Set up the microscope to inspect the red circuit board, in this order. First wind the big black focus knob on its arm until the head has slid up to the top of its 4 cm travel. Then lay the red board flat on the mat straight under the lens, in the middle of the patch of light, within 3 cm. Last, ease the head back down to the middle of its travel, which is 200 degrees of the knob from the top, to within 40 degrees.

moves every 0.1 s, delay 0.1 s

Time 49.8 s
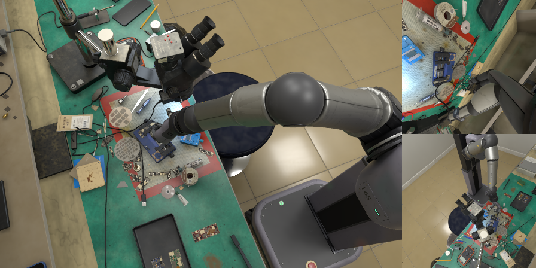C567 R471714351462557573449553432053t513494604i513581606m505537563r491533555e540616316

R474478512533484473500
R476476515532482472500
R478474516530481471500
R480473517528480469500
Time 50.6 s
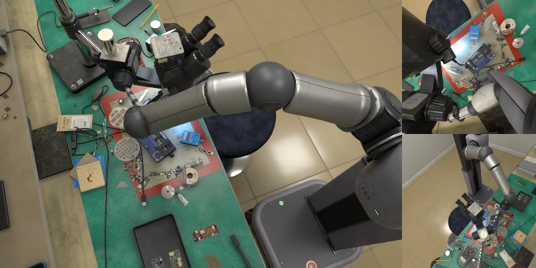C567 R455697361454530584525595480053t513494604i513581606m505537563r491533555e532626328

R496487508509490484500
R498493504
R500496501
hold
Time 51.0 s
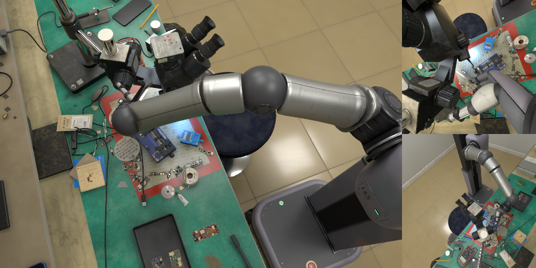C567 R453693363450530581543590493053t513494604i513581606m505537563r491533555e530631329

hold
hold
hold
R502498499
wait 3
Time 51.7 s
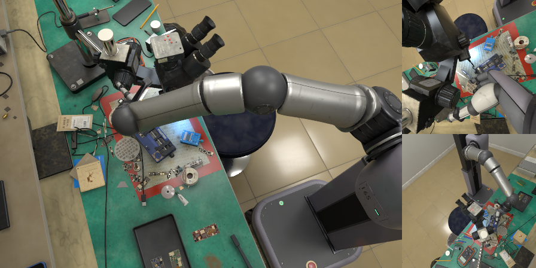C567 R453693363450530581543590493053t513494604i513581606m505537563r491533555e530631329

R499500504t500506500i500500499
R495502509t500513500i500493499
R491506517t500512500
R488508522t500511500
R489508521t500512500i500493499
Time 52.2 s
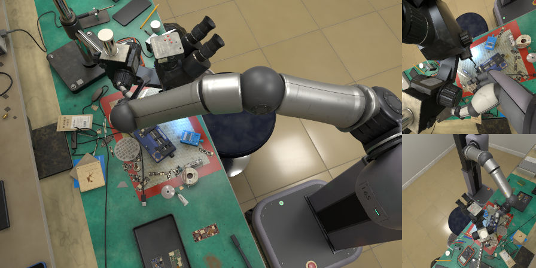C567 R451694366450530581543590493039t513504605i513574606m505537563r491533555e529633331

R491506518t500511500i500489500
R495503510t499500500i500495500
Rt500507499i500493499m500500499
Rt501520496i501482497m500500497r500500498
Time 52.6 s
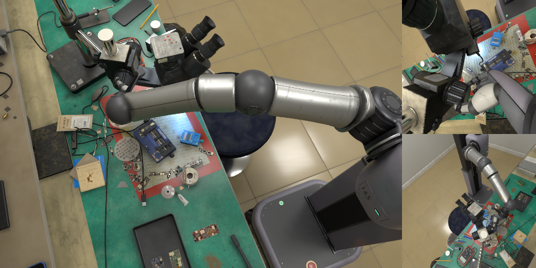C567 R448696372450530581543590493029t513511605i513569606m505537563r491533555e527640333

Rt503532492i503471493
R500500502t502531492m500500497r500500497
R500500502500500501500t502533490i503469491m500500497
R500501502502504507500r500500498
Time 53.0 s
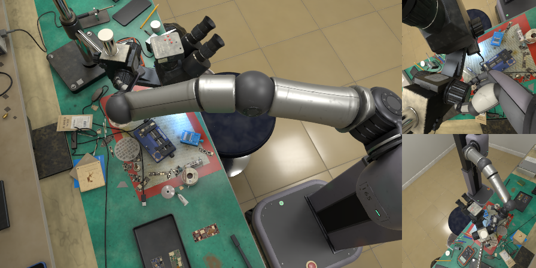C567 R448696372450530581543590493027t513512604i513567605m505537560r491534553e527641334

R499503501505509515500m500500497r500500498
R497504500508516528500
R496505500510521539500t505532491i505470492m500500497r500500498
R495505500509525548500t506531492i505472493r500501498
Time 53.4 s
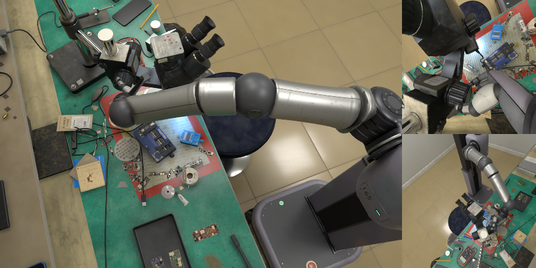C567 R448697372454519587530595495027t510512604i511567605m505537556r491534550e527640331

R494504501507526554500t506530492i504473493m501500498
R494502501504524558500t506528493i502474494m500501498r500501498
R494500502502522560500i501475494
R494498502499519561500t507528493m500501499r500501499
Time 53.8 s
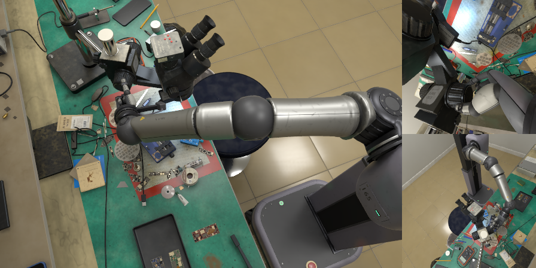C567 R448698372478492597474596502027t510512604i514567605m505537554r491535548e526645320

R494496502497516562500
R495494503495513563500
R497493503494510564500t507529492i501474494r500501499
R499492503493506564500
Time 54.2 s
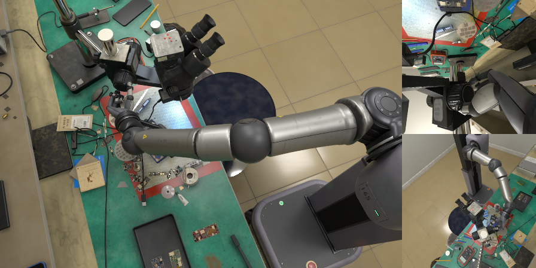C567 R447699372506490599420559511028t511512604i514567605m505538553r491535547e527654312

R500491503493503564500t506530491i501473493
R502490503492500564500t507531491i502472492
R503490503492498565500
R505490503492494565500
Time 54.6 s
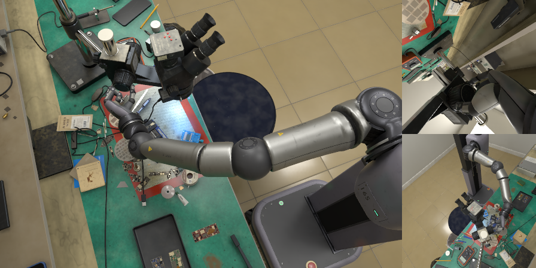C567 R446699372513507599401494513027t512513604i514567605m505538553r491536546e529663306

R507491503493491564500e507533496
R508492503494488563500i499470492
R509493503495485562500
R510494503497481560500t507531491i500469491
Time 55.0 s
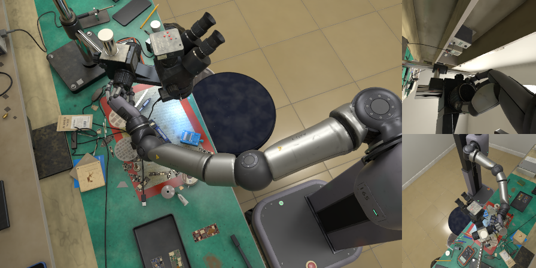C567 R446698372494520598428432510027t513514604i516568605m505538553r491536546e532674304

R511495503499480557500
R511497503501482547500
R509497503502485536500
R508497502502491523500
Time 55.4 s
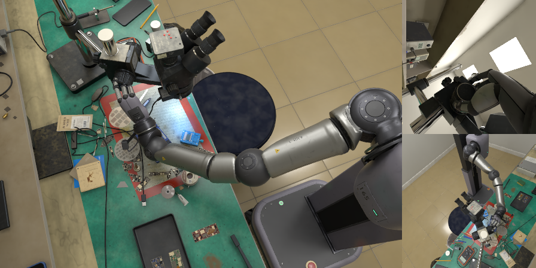C567 R446698372463510592480402502027t516513604i517568605m505538553r491536546e534686310

Rt503531491
hold
R507496501t503531490
hold
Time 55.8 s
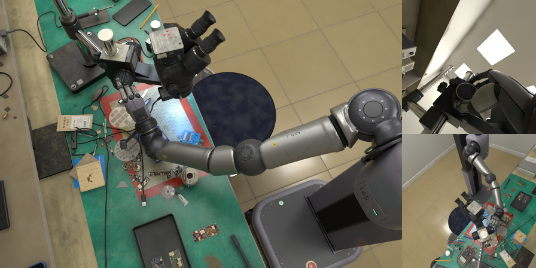C567 R446698372454501589498400500027t516513604i517568606m505538553r491536546e534689317

R507496501500500502500
hold
hold
hold
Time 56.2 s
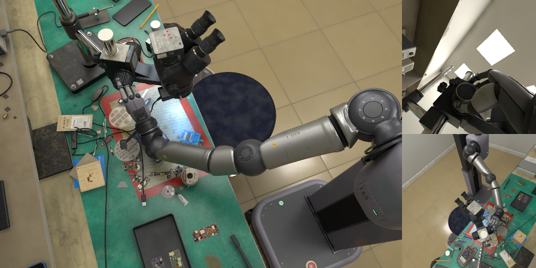C567 R446698372454501589498400500027t516513604i517568606m505538553r491536546e534689316

Rt502517497i499482497
R506496499t499500500i500499500
Rt500499500i500501500
R505496498t499498500i499503500
R503497497t499498500i500503500
R501498497500501499500t498492499i499508500m500499502r500499502
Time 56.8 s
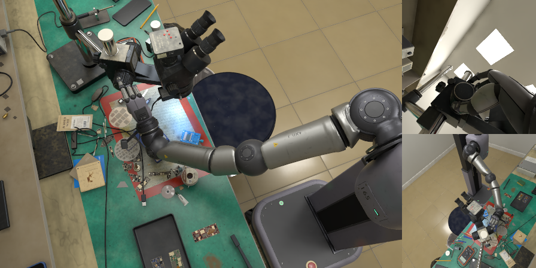C567 R447698372454500589499400500032t517509605i517570606m505538553r491536546e534689316

R500498497499505490500t496487499i498511500m500499506r500499504
R499497498498511478500i497507500m500498506r500500505
R498496498499517461500t497495500i497502499m500499506r500499505
R497496498500522447500t499501500m500500504r500499504
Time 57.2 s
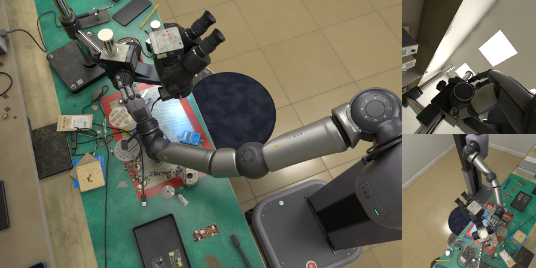C567 R447698372459505591490401501048t514498604i515581606m505536558r491535550e534688313

R497497498503522436500m500501503r500499503
R496498498505520431500i499500500r500499503
R497500498507516428500
R497501499509511427500
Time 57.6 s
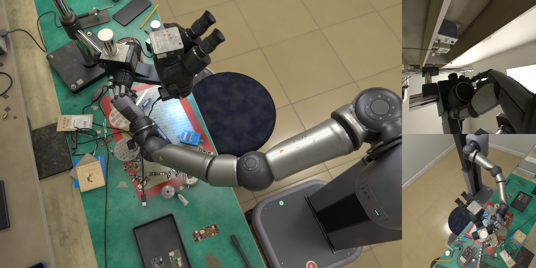C567 R446697372492519598431428509047t513499604i513579605m505537562r491534554e532675304

R499501499510506426500
R500501499510501426500
R501500498510497426500
R502500498509492426500
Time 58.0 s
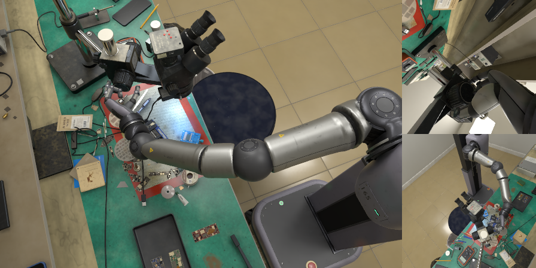C567 R446698372514504599401502514047t513499604i513579605m505537562r491534556e529662307

R504499499508487427500
R505499500507483428500
R506498501504478429500
R506496502501474430500
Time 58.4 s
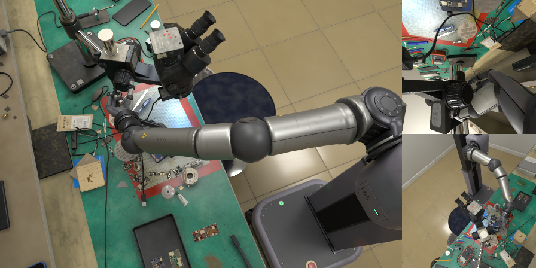C567 R447698372498487599434574508047t513499604i512579605m505537562r491534556e527651314

R506494503497470432500
R506493502493468436500
R505493502490471447500
R503494502490476459500
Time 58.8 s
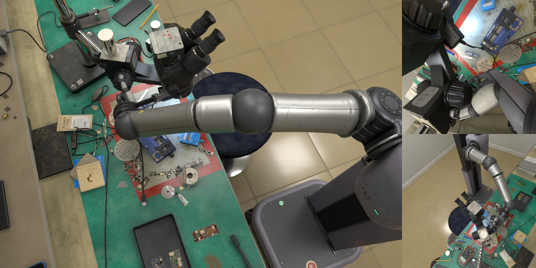C567 R447697373462505592506600497047t513499604i512579605m505537562r491534556e527642326

R502496502493485475500
hold
hold
hold
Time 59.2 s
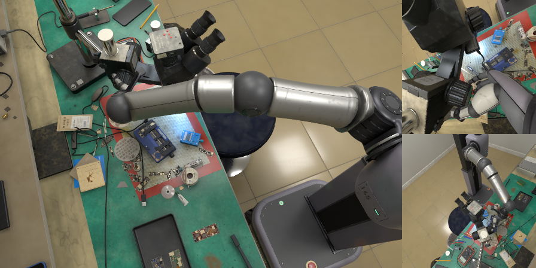C567 R447697373450529581543590494047t513499604i512579605m505537562r491534556e527641333

R501498500500500500500
hold
hold
R502499499
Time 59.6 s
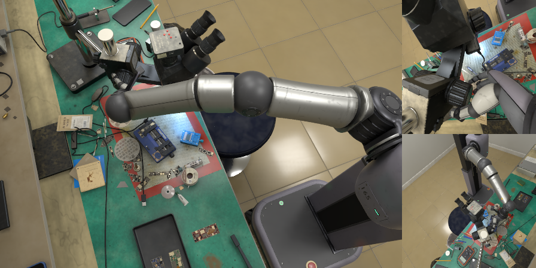C567 R447697373450530581543590494047t513499604i512579605m505537562r491534556e527641333

hold
hold
hold
Rt499510500i500491500
Rt499514500i500487500
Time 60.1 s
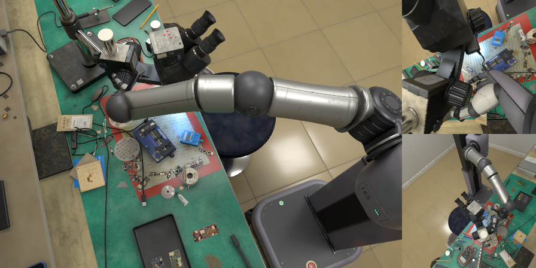C567 R447697373450530581543590494046t513499604i512579605m505537562r491534556e527641333

Rt500513500i500488500
Rt500511500i500489500
Rt501504500i501495500r500500499
Rt501516498i502483497m500500498r500500498
Rt502528494i503472493m500500497r500500497
Rt502530493i503470492
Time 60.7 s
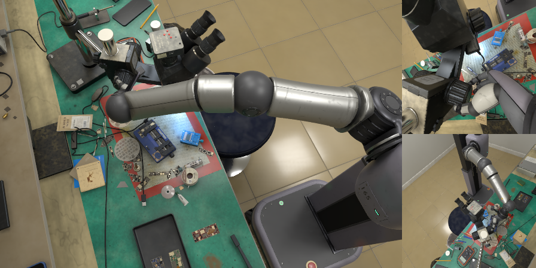C567 R447697373450530581543590494030t513510604i513568605m505537562r491534555e527641333

R501499500501502504500t502533491i504468490m500500497r500500498
R501500499503506510500r500500498
R500501498506512520500t503532491m500500497r500500498
R499503498509518531500r500500498
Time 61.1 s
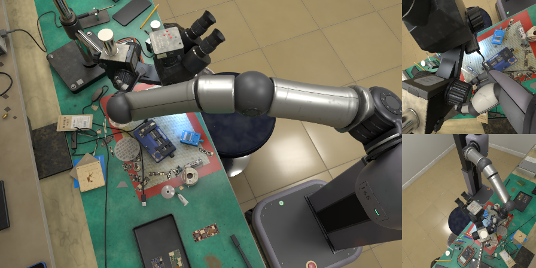C567 R447697373451527583540592494028t511511604i512567605m505537558r491534552e527640333

R498503498510522541500
R497503498509524548500t506532491i503469491m500500498r500501498
R496502499506523552500
R496501499503522554500t508530492i503470492m500500498r500501498
